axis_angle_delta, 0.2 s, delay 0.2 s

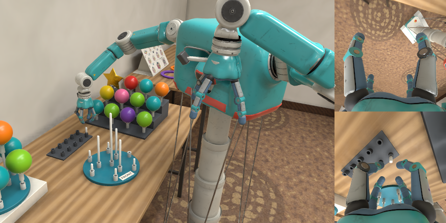R 350 -587 856, 0 1 -100, -63 78 1, 39, tips 0 -26 123, 27 0 123, 0 26 123, -27 0 123. L 439 331 1324, 0 0 -100, 0 -100 0, 126, tips 0 73 123, 73 0 123, 0 -73 123, -73 0 123. Base. Camera 934 735 1602, -59 -68 -43, -78 62 7

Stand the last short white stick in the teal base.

right position: -0.4 -0.2 -1.4; rotation: 0.05 0.09 -0.99 0.5; gripper: 4.0; thumb: 0.0 0.0 0.0; index: 0.1 0.0 0.0; middle: 0.0 0.0 0.0; ring: 0.0 0.0 -0.1
left position: 0.0 0.0 0.0
base: 0.0 0.0 0.0
